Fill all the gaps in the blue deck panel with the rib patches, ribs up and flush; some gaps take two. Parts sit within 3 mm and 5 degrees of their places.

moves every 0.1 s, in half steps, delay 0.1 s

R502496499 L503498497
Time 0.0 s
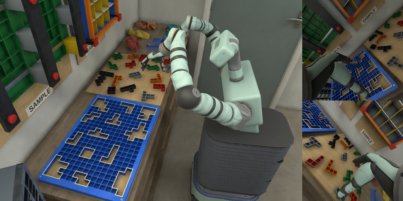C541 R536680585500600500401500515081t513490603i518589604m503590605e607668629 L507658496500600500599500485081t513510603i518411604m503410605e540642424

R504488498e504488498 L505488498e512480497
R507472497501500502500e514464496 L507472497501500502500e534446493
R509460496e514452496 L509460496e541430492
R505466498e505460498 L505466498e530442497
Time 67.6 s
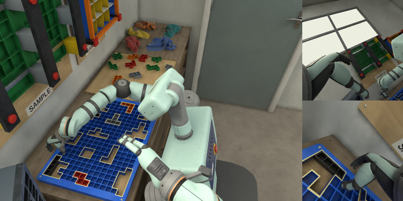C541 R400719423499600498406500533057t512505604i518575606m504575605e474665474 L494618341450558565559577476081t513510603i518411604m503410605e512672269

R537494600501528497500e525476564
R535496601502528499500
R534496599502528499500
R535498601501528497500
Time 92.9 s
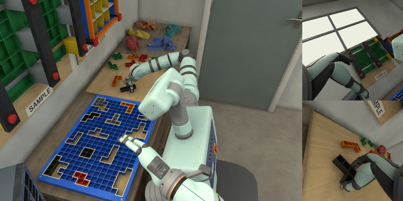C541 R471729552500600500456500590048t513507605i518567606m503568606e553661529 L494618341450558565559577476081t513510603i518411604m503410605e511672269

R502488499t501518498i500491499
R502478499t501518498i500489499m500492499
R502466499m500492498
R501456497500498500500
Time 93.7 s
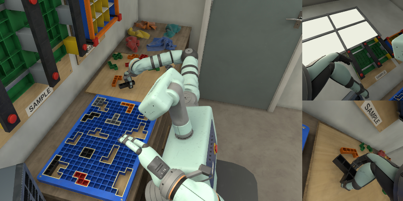C541 R470719548500600500448500585045t513509605i518567606m503567605e556659528 L494618341450558565559577476081t513510603i518411604m503410605e511672269

R482492447500462500500
R484496446500462500500
R485496448500462500500
R483496448500462500500
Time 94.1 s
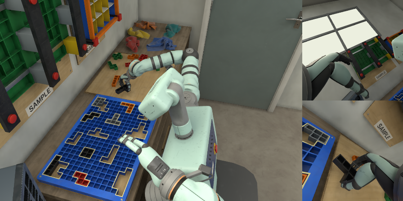C541 R466718536500600501425500567045t513509605i518567606m503567605e556658528 L494618341450558565559577476081t513510603i518411604m503410605e511672269

R482498447498462501500
R484498446498462501500
R484498446500462500500
R484496446500462500500
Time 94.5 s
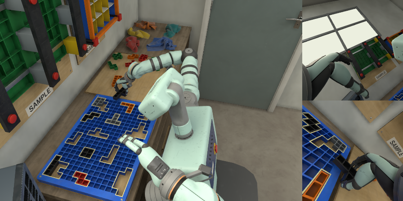C541 R461718524500600501409500542045t513509605i518567606m503567605e555658528 L494618341450558565559577476081t513510603i518411604m503410605e511672269

R484496446498462501500
R482498447498462501500e478498501
R482498447500462500500
R484496446500462500500
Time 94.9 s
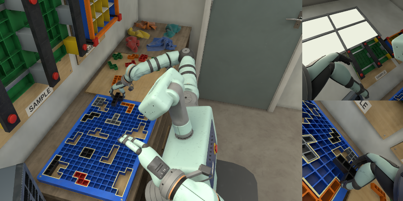C541 R457718512500600501401500514045t513509605i518567606m503567605e551659528 L494618341450558565559577476081t513510603i518411604m503410605e512672269

R485498448498462501500
R483496448500462500500
R482496447500462500500
R482496447500462500500
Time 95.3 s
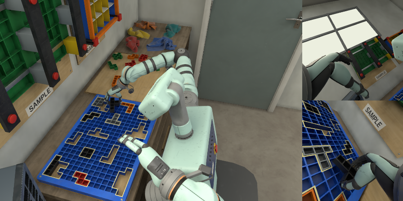C541 R453718501500600501401500484045t513509605i518567606m503567605e545659529 L494618341450558565559577476081t513510603i518411604m503410605e512672269

R485498448498462501500
R484498446498462501500
R484496446500462500500
R485496448500462500500e449502490
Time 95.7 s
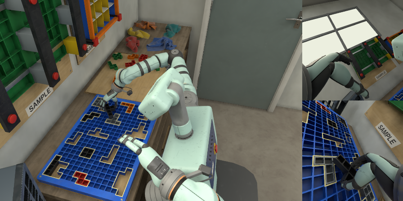C541 R449718489500600500410500456045t513509605i518567606m503567605e536661529 L494618341450558565559577476081t513510603i518411604m503410605e512672269

R483498448500462500500
R482496447500462500500
R484496446498462501500
R485498448498462501500
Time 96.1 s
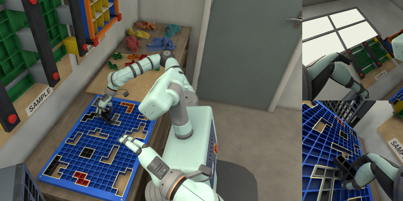C541 R444718477500600501427501432045t513509605i518567606m503567605e526662527 L494618341450558565559577476081t513510603i518411604m503410605e512672269

R483498448500462500500
R482496447500462500500
R484496446500462500500
R486498449500464500500
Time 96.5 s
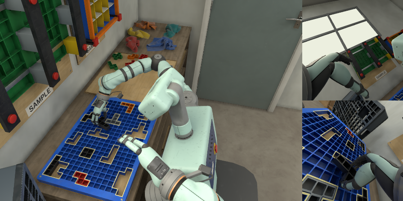C541 R440718464500600501453501411045t513509605i518567606m503567605e511666522 L494618341450558565559577476081t513510603i518411604m503410605e512672269

R486506456498470501500
R491514465498476501500
R495510478500484500500
R499504489501492502500
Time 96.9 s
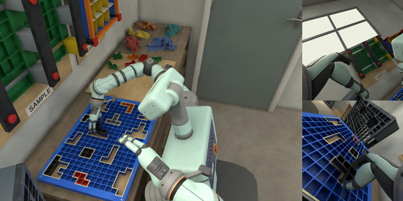C541 R437720456501600500471500404045t513509605i518567606m503567605e502670517 L494618341450558565559577476081t513510603i518411604m503410605e512672269

R500500496
R502500499500498500500
R503498501
hold
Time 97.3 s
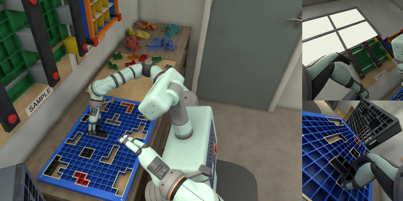C541 R437721455500600500473500404045t513509605i518567606m503567605e502671517 L494618341450558565559577476081t513510603i518411604m503410605e512672269

hold
hold
R503502501499498498500
R504506498498496496500
R502508499
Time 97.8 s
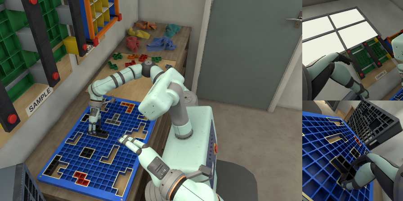C541 R437722455501600500474500403045t513509605i518567606m503567605e501671517 L494618341450558565559577476081t513510603i518411604m503410605e512672269

R503510501e497502497
R503510501
R503510501t500513499i499492499m501495499
R503508501t500505500i500497500m500498500
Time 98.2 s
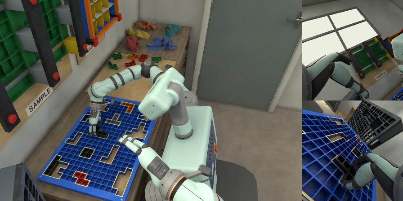C541 R437725455502600500475500403045t513509605i518567606m503567605e501672516 L494618341450558565559577476081t513510603i518411604m503410605e512672269

Rt500499500i500501500m500501500
R502498499t500499500i500501500
Rt500498500i500502500m500502500
Rt500498500i500502500m500503500
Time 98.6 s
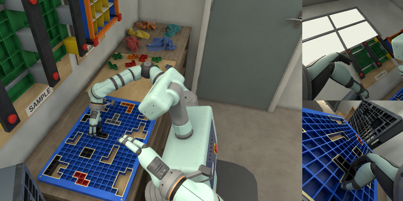C541 R437726455502600500475500403049t513507605i518568606m503568605e501672516 L494618341450558565559577476081t513510603i518411604m503410605e512672269

Rt500495500i500507500m500507500
Ri500508500m500508500
hold
Rt500499500
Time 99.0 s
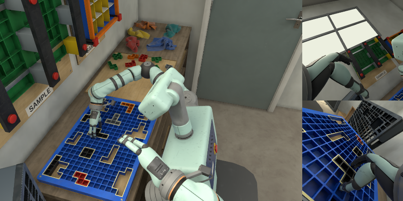C541 R437726455502600500475500403062t513502605i518576606m503576605e501672516 L494618341450558565559577476081t513510603i518411604m503410605e512672269

hold
R503496501
R503488501
R502476505t500496500i500504500m500504500
R509468524500508500500t500491500i500509500m500509500
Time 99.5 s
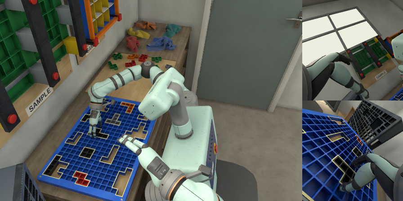C541 R437724455502600500475500403063t513501605i518577606m503577605e501672516 L494618341450558565559577476081t513510603i518411604m503410605e512672269

R517466547500516500500t500490499i500510499m500511500
R526472572500524500500t500493499
R530482590501530502500
R531492598501532502500e577480533
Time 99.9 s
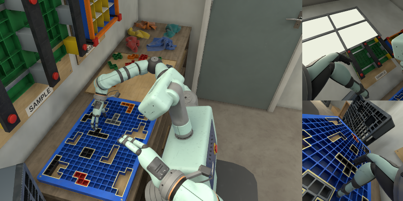C541 R441718467501600499461500408081t513491604i518588605m503588605e510668521 L494618341450558565559577476081t513510603i518411604m503410605e512672269

R531496598500534500500
R532498595502534499500
R532498595502532499500
R532496595500532500500
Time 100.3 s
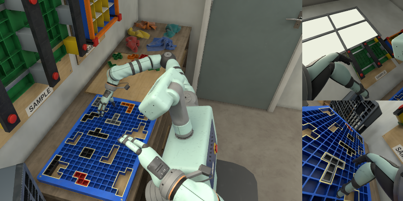C541 R448718489501600500439500421081t513491604i518588605m503589605e527665528 L494618341450558565559577476081t513510603i518411604m503410605e512672269

R531498596500534500500
R531498596502534499500
R532498595502532499500
R532496595501532502500
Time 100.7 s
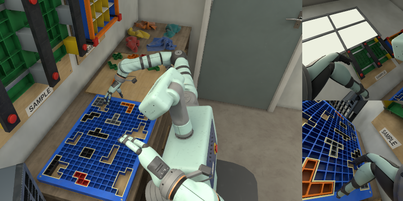C541 R455718511501600499421500439081t513491604i518588605m503589605e542662530 L494618341450558565559577476081t513510603i518411604m503410605e512672269

R532496593501532502500
R526498581502528499500
R520498563502522499500
R514498540502514499500
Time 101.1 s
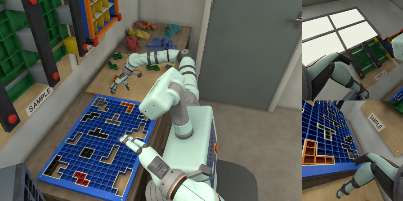C541 R461718530500600499409500459081t513491604i518588605m503589605e551661529 L494618341450558565559577476081t513510603i518411604m503410605e512672269

R509496520500508500500
R506496508
hold
hold
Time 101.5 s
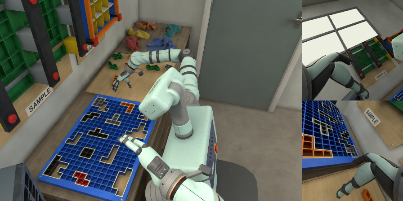C541 R462718534500600499407500463081t513491604i518588605m503589605e553660529 L494618341450558565559577476081t513510603i518411604m503410605e512672269

hold
hold
R499496498
hold
R501498497
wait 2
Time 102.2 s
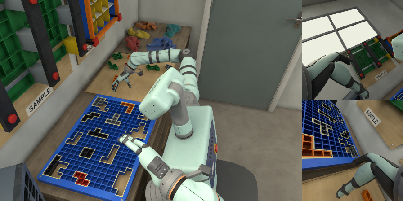C541 R462718534500600500407500463081t513491604i518588605m503589605e552660529 L494618341450558565559577476081t513510603i518411604m503410605e512672269

R502496499
B499498500
B498491500
B496481500
B493471500
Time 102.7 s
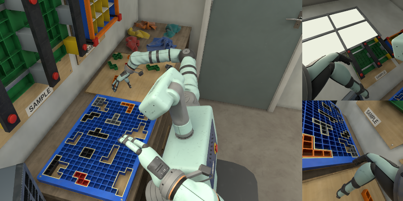C541 R463718535500600500407500463081t513491604i518588605m503589605e553660530 L494619341450558565559577476081t513510603i518411604m503410605e513672270

B491462500
B489454500
B487447500
B486442500
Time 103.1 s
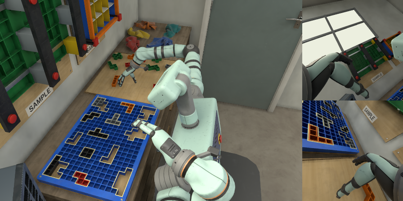C541 R471718550500600500407500463081t513491604i518588605m503589605e562660545 L503618357450558565559577476081t513510603i518411604m503410605e521672284

B485438500
B485436500
B485435500
B485436500
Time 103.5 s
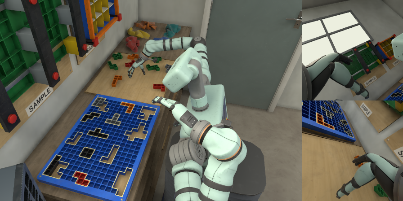C541 R486718577500600500407500463081t513491604i518588605m503589605e579660575 L519618384450558565558577476081t513510603i518411604m503410605e538672315

B485439500
B486444499
B488449499
B490456500
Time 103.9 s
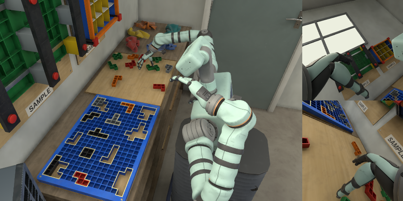C541 R500718602500600499407500464081t513491604i518588605m503589605e592660598 L532618409450558565558577476081t513510603i518411604m503410605e551672338

B491464500
B493473500
B496483500
B498493500
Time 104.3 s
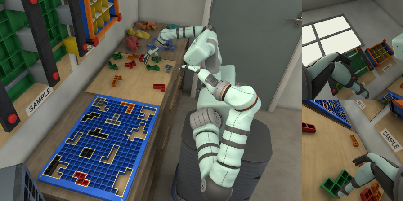C541 R508718615500600499407500463081t513491604i518588605m503589605e598660609 L540618422450558565558577476081t513510603i518411604m503410605e557673349

hold
hold
hold
hold
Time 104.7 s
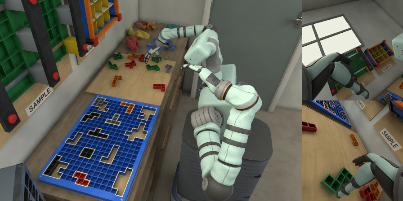C541 R507718614500600500407500463081t513491604i518588605m503589605e598660610 L539618421450558565559577476081t513510603i518411604m503410605e557672349

hold
hold
R501496497
hold
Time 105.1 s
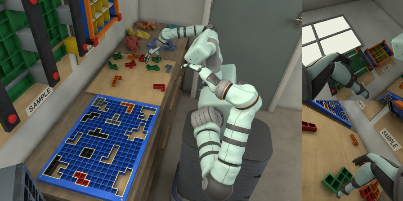C541 R508718615500600499407500464081t513491604i518588605m503589605e598660610 L540618422450558565559577476081t513510603i518411604m503410605e557672349

hold
R504518498
R506538499
R504534500
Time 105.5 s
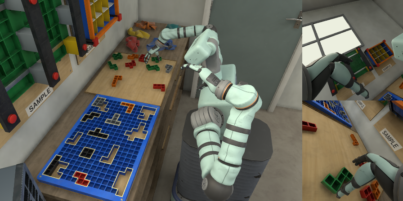C541 R508720615500600500407500463081t513491604i518588605m503589605e598660610 L540618422450558565559577476081t513510603i518411604m503410605e557672349

R502522499
R501518497
R501518497t500502501i500497501m500498500
R502514499t500504501i500495501m500495500
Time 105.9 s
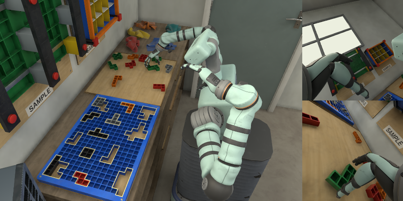C541 R508727615500600499407500463081t513491604i518588605m503589605e597662610 L540618422450558565559577476081t513510603i518411604m503410605e557672349

R502508499t500505501
R502502499i500496500m500495500
Rt500501500i500496500m500495500
R502498499t500498500i500501500m500495500
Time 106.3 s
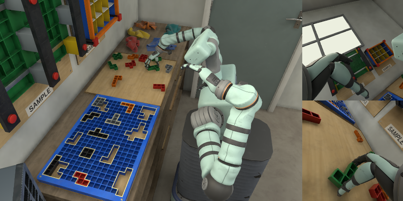C541 R508729615500600499407500463076t513494604i518583605m503583605e597663610 L540618422450558565559577476081t513510603i518411604m503410605e557672349

Rt500501501i500499500m501500500
Rt500509502i500495501m500499500
Rt500516503i500490501m500497500
Rt500517502i500490501m500495500
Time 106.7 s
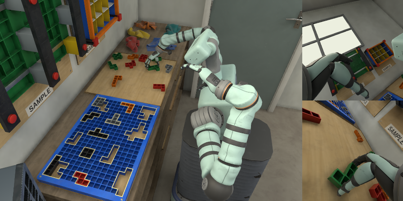C541 R508729615500600500407500463074t513495605i518581606m504582605e596663610 L540618422450558565559577476081t513510603i518411604m503410605e557672349

Rt500516502i500488501m500494500
R502496499m500493500
R502488499
R502478499m500494500
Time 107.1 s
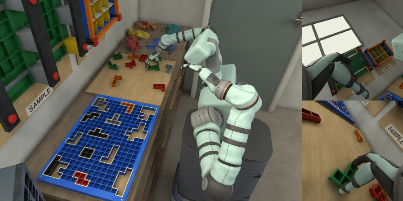C541 R508729615500600499407500463072t513496605i518581606m504581605e597663610 L540618422450558565559577476081t513510603i518411604m503410605e557672349

R502464499
R502456495
R498458472500494500500
R497466446500488500500
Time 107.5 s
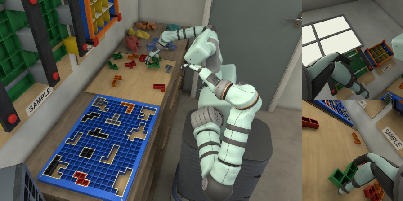C541 R508722614500600500407500463072t513496605i518581606m504581605e598661610 L540618422450558565559577476081t513510603i518411604m503410605e557672349

R496476418500482500500
R495484397500478500500
R496492390500478500500
R495496388500478500500
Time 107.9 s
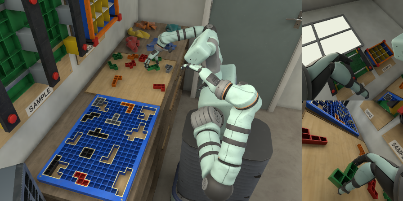C541 R507718592500600500414500448072t513496605i518581606m504581605e597660610 L540618422450558565559577476081t513510603i518411604m503410605e557672349

R493498389500476500500
R494498391498476501500
R495498388498476501500e447508500
R495498388498476501500e439506497
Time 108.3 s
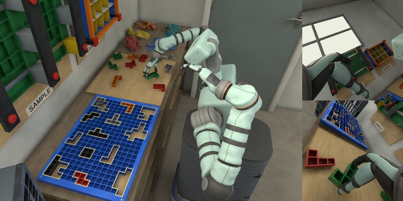C541 R505718570500600501423500436072t513496605i518581606m504581605e591662610 L540618422450558565559577476081t513510603i518411604m503410605e557672349

R496496390500476500500
R494498391500478500500t501515502i499489501
R494498391498478501500
R496498390498476501500
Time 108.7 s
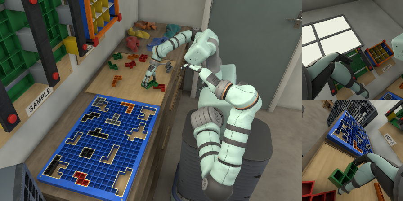C541 R503718545500600501436501423072t513496605i518581606m504581605e576664609 L540618422450558565559577476081t513510603i518411604m503410605e557672349

R497496392500476500500
R496496390500476500500
R494498391498478501500e409506449
R494498391498478501500
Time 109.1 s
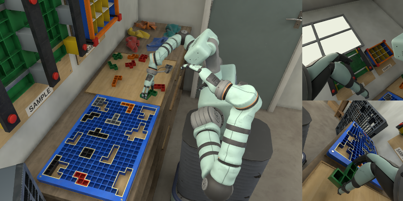C541 R501718521500600501451501413072t513496605i517581606m504581605e556667602 L540618422450558565559577476081t513510603i518411604m503410605e557672349

R497498392498476501500
R496498394498478501500
R496504409498482501500
R497512431498486501500
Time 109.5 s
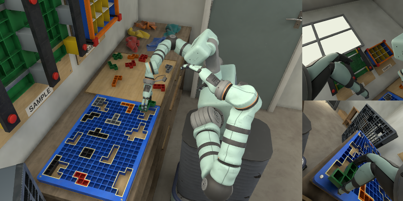C541 R500719497500600501467501406072t513496605i517581606m504581605e537668588 L539618422450558565559577476081t513510603i518411604m503410605e557672349

R498512457498490501500
R501506478498494501500
R502500490
R502498499
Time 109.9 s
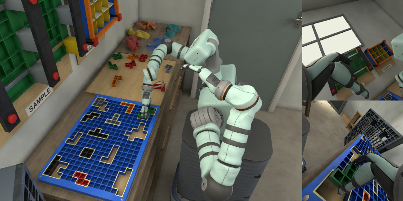C541 R499721488500600501473501404072t513496605i517581606m504581605e529671579 L539618422450558565559577476081t513510603i518411604m503410605e557672349

hold
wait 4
R503496503t500514502i500489501
R504496505
hold
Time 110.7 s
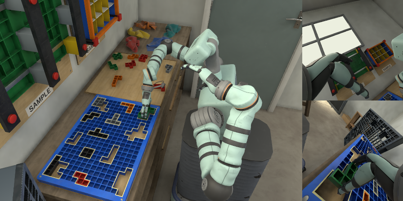C541 R499721488500600500473500404072t513496605i518580606m504581605e530671579 L540618422450558565559577476081t513510603i518411604m503410605e557672349

hold
hold
R500502500499500503500
R500506500497500503500
R503508501
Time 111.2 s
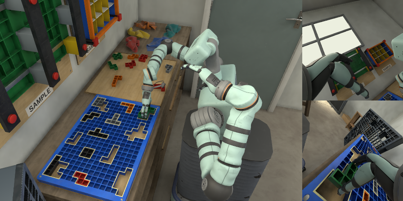C541 R499722488499600500473500404072t513495605i518580606m504581605e530671579 L540618422450558565559577476081t513510603i518411604m503410605e557672349

R503508501
R503510501
R503510501t500511502i500492501m500496500
R503506501t500504501i500497500m500499500
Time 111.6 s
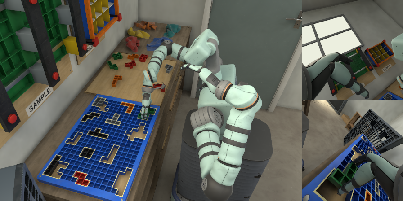C541 R499724488499600499473499404072t513495605i518580606m504581605e530674580 L540618422450558565559577476081t513510603i518411604m503410605e557672349

Rt500499500i500501500m500501500
R503498501i500502500m500502500
Rt500499500i500502500m500502500
Rt500499500i500502500m500502500
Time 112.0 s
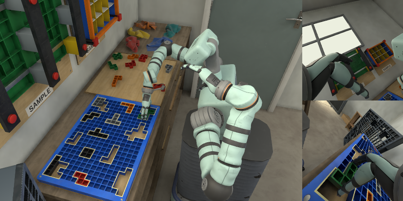C541 R499726488499600499473499404076t513493604i518582605m504582605e529674580 L540618422450558565559577476081t513510603i518411604m503410605e557672349

Ri500503500m500504500
hold
Ri500501500
Ri500501500
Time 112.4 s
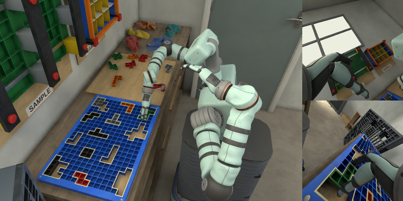C541 R499726488499600499473499404081t513493604i518586605m503586605e529674580 L540618422450558565559577476081t513510603i518411604m503410605e557672349

hold
R503496501
R503488501
R504478505t500504500i500499500m500497500
R509468524501498502500t500509500i500493500m500492500
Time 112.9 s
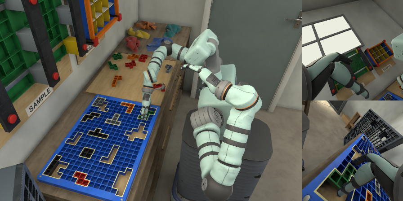C541 R499724489499600499473499404079t513494604i518585606m503586605e530673580 L539618422450558565559577476081t513510603i518411604m503410605e557672349

R513464549500496500500t500513500i500490500m500488500
R520472577500492500500t500512500i500492499m500488500
R526482596500490500500t500512500i500492499m500488500
R529492601501490497500t500507500i500489500m500489500
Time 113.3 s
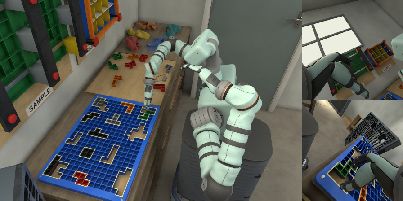C541 R502718501498600499477499403055t513507605i518575605m504573605e537671588 L540618422450558565559577476081t513510603i518411604m503410605e557672349

R529496601501490497500t500506500i500490500m500495500e575498558
R527498602502490499500t500504500i500495500m500496500e580496554
R527498602502490499500t500501500i500499500m500499500e577498544
R527498602501490497500t500506499i500497499m500496499e580498540
